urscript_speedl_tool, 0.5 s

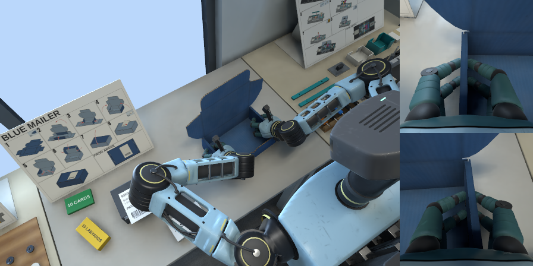R 167 944 616, -37 67 64, 85 -4 52, 4, tips 19 -6 128, 19 14 130, -19 15 128, -19 -6 125. L -14 937 487, -43 70 57, 80 1 60, 4, tips 18 7 129, 19 -13 130, -19 -13 128, -19 8 126. Base. Camera 1752, -5 85 52, 100 6 0

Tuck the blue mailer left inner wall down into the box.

speedl(in_tool([0.001, 0.000, -0.001, 0.00, 0.00, 0.00]), a=5) # right
rq_move(255) # right
set_thumb([0.000, 0.000, 0.000]) # right
set_index([0.000, 0.000, 0.000]) # right
set_middle([0.000, 0.000, 0.000]) # right
set_ring([0.000, 0.000, 0.000]) # right
speedl(in_tool([-0.013, 0.002, 0.009, 0.03, -0.01, 0.04]), a=5) # left
rq_move(255) # left
set_thumb([-0.001, 0.012, 0.005]) # left
set_index([0.000, -0.016, 0.007]) # left
set_middle([0.000, -0.016, 0.005]) # left
set_ring([0.000, 0.019, 0.007]) # left
set_base([0.000, 0.000, 0.000])
